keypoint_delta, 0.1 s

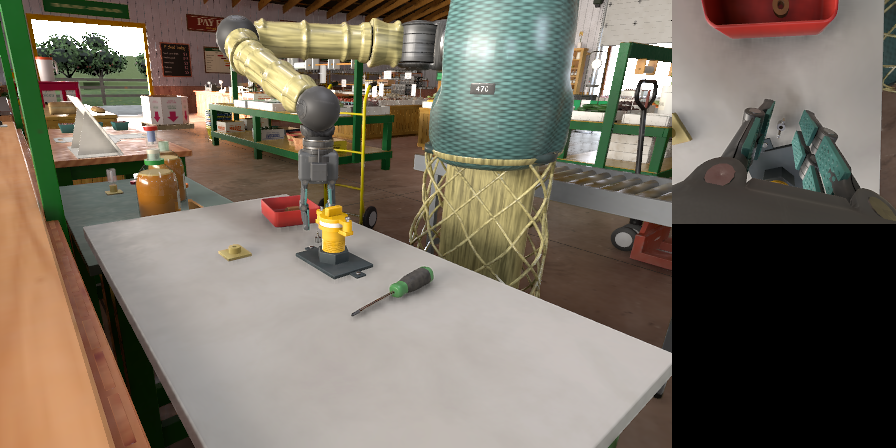R -35 282 871, -1 100 0, 100 1 9, 36. Camera 331, 0 32 95, 100 -2 0

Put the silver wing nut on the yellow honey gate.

R500504499511501502487501500
